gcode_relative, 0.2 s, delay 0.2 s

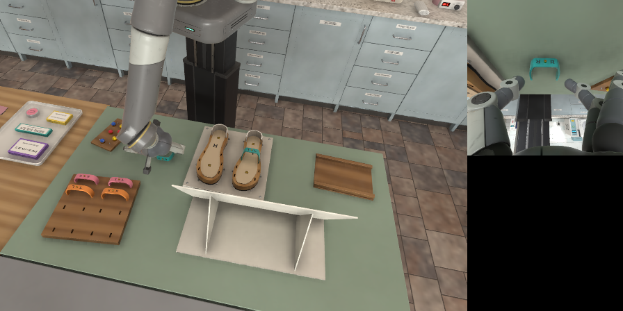R 384 117 46, -53 -23 -82, 35 -94 4, 74, tips 0 -50 176, 30 122 160, 0 47 178, -30 125 157. Base. Camera 919 664 847, -59 -30 -75, -51 86 6

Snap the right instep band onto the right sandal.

G91 G1 X-0.2 Y-0.1 Z-5.1
